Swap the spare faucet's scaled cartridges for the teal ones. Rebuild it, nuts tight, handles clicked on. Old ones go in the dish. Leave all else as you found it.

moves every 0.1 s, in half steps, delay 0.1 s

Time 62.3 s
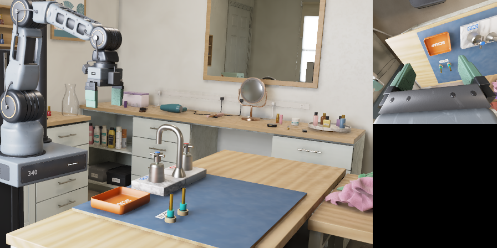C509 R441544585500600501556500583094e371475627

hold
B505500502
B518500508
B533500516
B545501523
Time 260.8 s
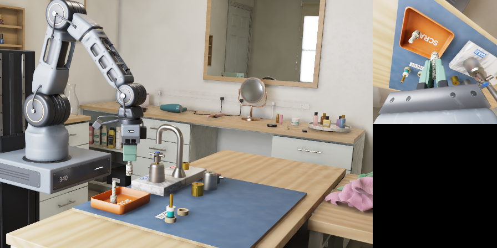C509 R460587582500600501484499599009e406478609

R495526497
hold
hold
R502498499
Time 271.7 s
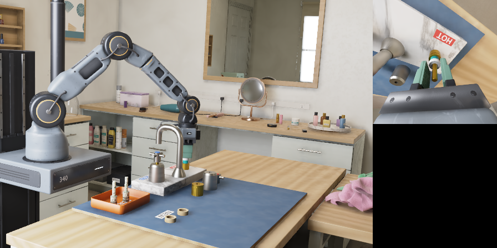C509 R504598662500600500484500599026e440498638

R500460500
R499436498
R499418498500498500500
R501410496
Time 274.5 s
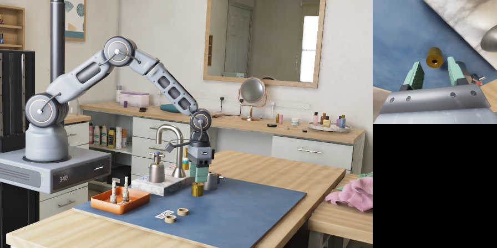C509 R515604611500600500468500595054e448503614

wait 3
R500518500
R500534500
R500542500
R500536500500500500460
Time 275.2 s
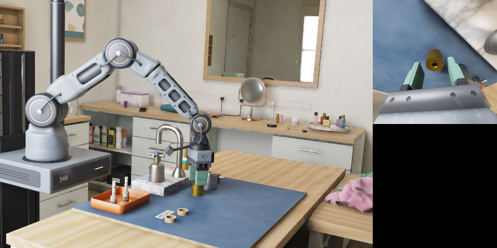C509 R515609611500600500468500595054e450506614

R500524500500500500460
R500510500500500500460
R500502500500500500460
R500500500500498500460
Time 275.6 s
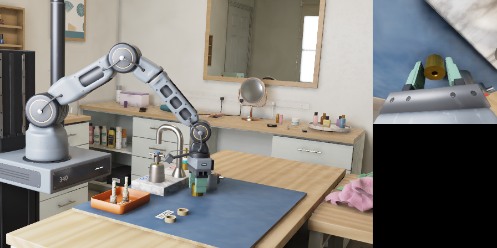C509 R515613611499600500468500595039e452508614

R500500500500498500490
R500500500499500498490
R500500500499502498490
R500500500500500500500
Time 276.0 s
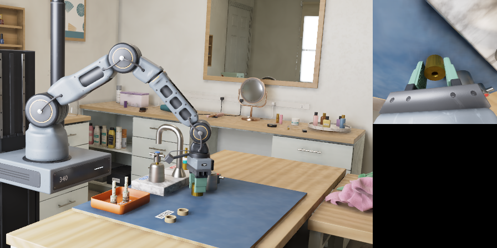C509 R515613611500600500468500595039e452508614

hold
hold
hold
hold
R500482500
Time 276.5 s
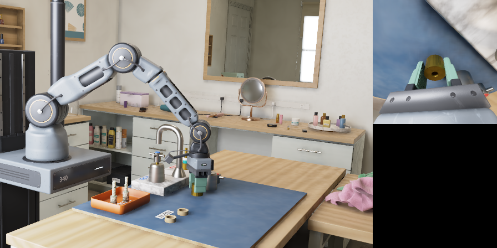C509 R515613611500600500468500595039e452508614

R501460502
R502434506
R503416510
R508404519
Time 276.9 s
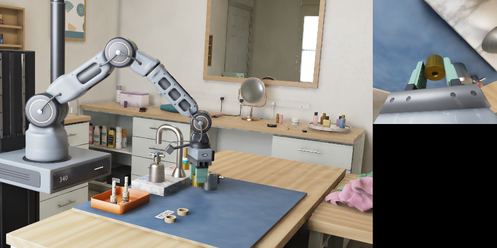C509 R515601612500600500468500595039e447502615

R511400530
R513404544
R511412559
R500430573
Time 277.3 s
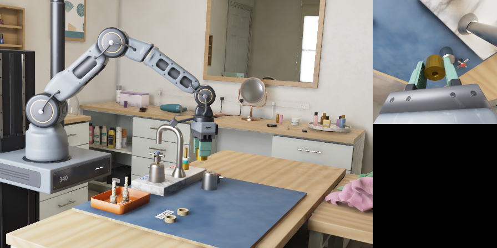C509 R517580621500600500468500595039e441495619

R492444586
R479462594
R470478596
R462492599
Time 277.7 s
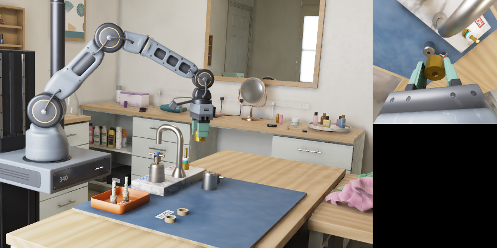C509 R513571641500600499468501595039e436492627

R460500597
R461516588
R469530574
R480540545
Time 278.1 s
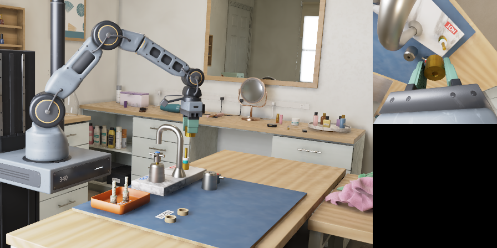C509 R505574660500600499468501595039e433491634

R492538521
R497522505
hold
R499500498
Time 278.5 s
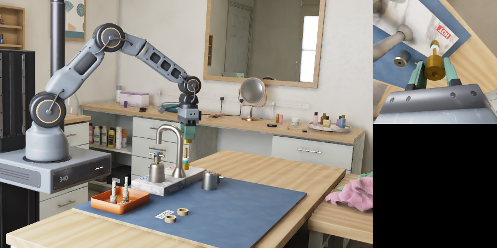C509 R504580662500600500468500595039e434492636

hold
hold
hold
R500518500
R500540500
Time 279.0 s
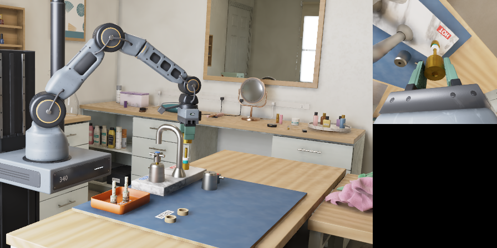C509 R504580662500600500468500595039e434492636

R500560500
R500566500
R498560501
R500548500
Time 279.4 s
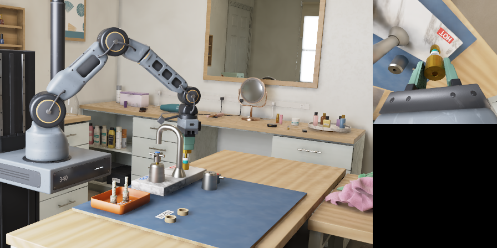C509 R504593662500600500468500595039e439497638

R499538498
R499532498
R500518500
hold
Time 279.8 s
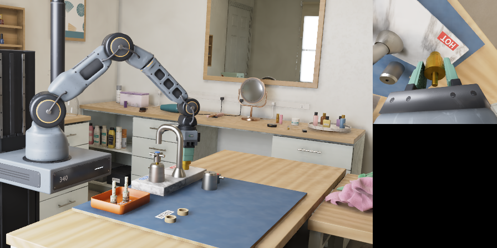C509 R504601662500600500468500595039e442500638

hold
R500502500500546500500
R500502500500592500500
R500502500500610500500
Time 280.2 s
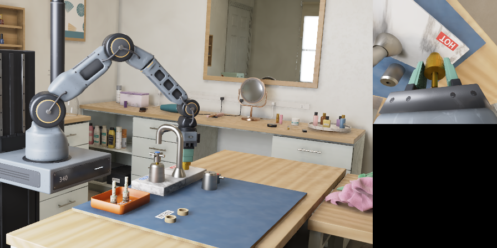C509 R504601662500600500490500599039e441500638

R500502500500612500500
R500502500502612499500
R500502500502614499500
R500502500502614499500
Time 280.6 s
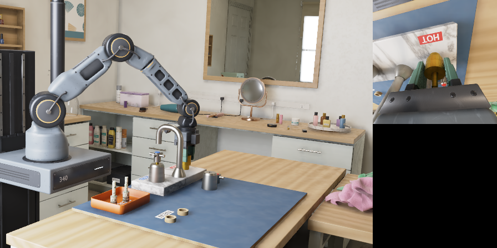C509 R504601662500600500566500575039e442500638

R500502500502612499500
R500502500502614499500
R500502500501614498500
R500502500499612498500
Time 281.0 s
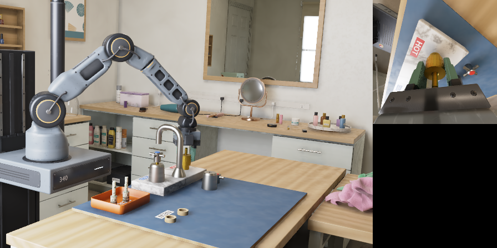C509 R504601662500600500600500502039e442500638

R500502500499614498500
R500502500499614498500
R500504500499606498510
R500504500499568498509
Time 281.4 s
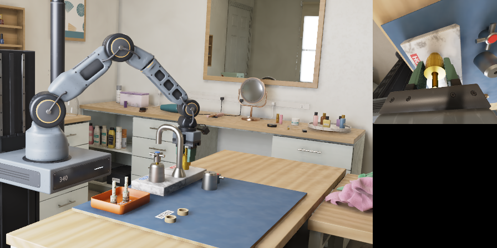C509 R504601662500600500569500427039e442500638

R500504500500520500500
R500502500500460500500
R500502500499412498500
R500500500499392498500
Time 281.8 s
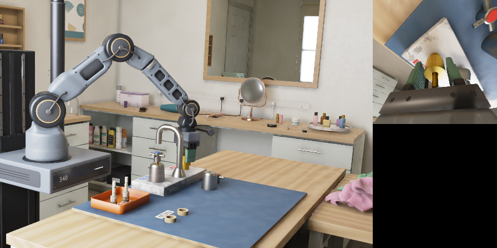C509 R504601662500600500570500429048e442500638

R500498500500388500500
R500498500500388500500
R499500498500388500500
R500500500498390501500
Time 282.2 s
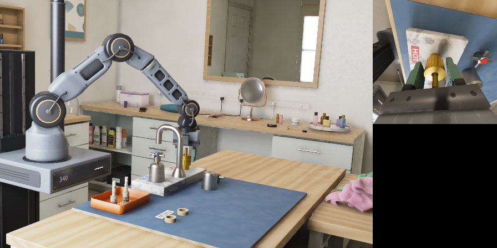C509 R504601662500600500600500504048e441500638

R500500500498390501500
R500498500500388500500
R499498498500388500500
R500498500500386500500
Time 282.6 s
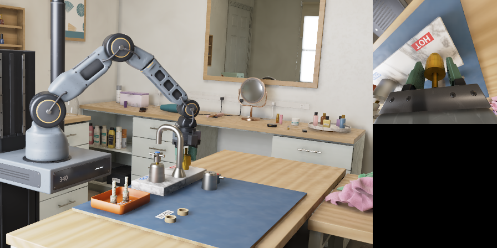C509 R504601662500600500564500577048e441500638

R500500500498388501500
R500500500498390501500
R500500500500396500460
R500498500500434500460
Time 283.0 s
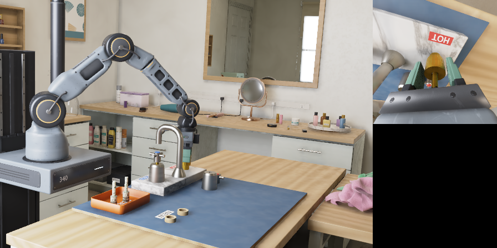C509 R504601662500600500487500599048e441500638

R500498500500482500460
R500500500500542500500
R500502500500588500460
R500502500500608500500
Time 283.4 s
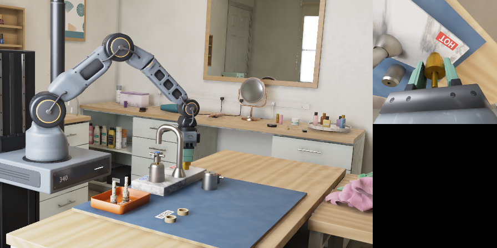C509 R504601662500600500490500600039e441500638

R500502500502610499500
R500502500502612499500
R500502500500612500500
R500502500502612499500
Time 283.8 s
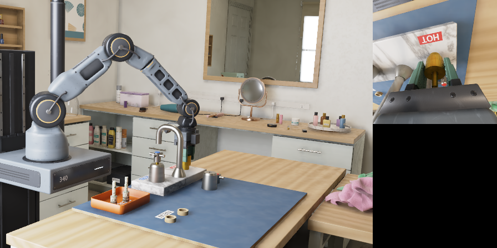C509 R504601662500600500567500575039e441500638

R500502500502612499500
R500502500502610499500
R500502500502612499500
R500502500502612499500
